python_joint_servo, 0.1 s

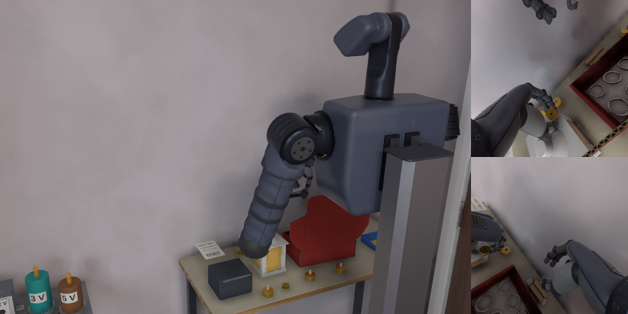R joints 72 38 -96 101 41 -52 56, 555 -84 1040, 0 0 -100, 91 42 0, 29, tips 15 25 125, 24 69 126, 6 69 125, -10 40 66, -21 39 60. L joints 11 13 -37 97 -1 -66 31, 497 64 915, 0 0 -100, -98 18 0, 27, tips 15 -25 125, 24 -68 126, 6 -68 126, -10 -40 66, -21 -39 60. Torso joints 900. Camera -878 738 1721, 88 -34 -33, -36 -93 0
right.servo_j([1.253, 0.655, -1.670, 1.768, 0.724, -0.899, 0.972])
right.gripper.move(0.029)
right.move_thumb(0.015, 0.025, 0.125)
right.move_index(0.024, 0.069, 0.126)
right.move_middle(0.006, 0.069, 0.125)
right.move_ring(-0.010, 0.040, 0.066)
right.move_little(-0.021, 0.039, 0.060)
left.servo_j([0.200, 0.220, -0.654, 1.691, -0.019, -1.148, 0.541])
left.gripper.move(0.027)
left.move_thumb(0.015, -0.025, 0.125)
left.move_index(0.024, -0.068, 0.126)
left.move_middle(0.006, -0.068, 0.126)
left.move_ring(-0.010, -0.040, 0.066)
left.move_little(-0.021, -0.039, 0.060)
torso.move(0.900)

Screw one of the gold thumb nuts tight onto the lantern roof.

right.servo_j([1.253, 0.655, -1.670, 1.767, 0.725, -0.900, 0.972])
left.servo_j([0.201, 0.219, -0.655, 1.690, -0.019, -1.148, 0.539])
left.gripper.move(0.018)
left.move_thumb(0.015, -0.032, 0.125)
left.move_index(0.024, -0.062, 0.126)
left.move_middle(0.006, -0.062, 0.126)
left.move_little(-0.022, -0.040, 0.060)
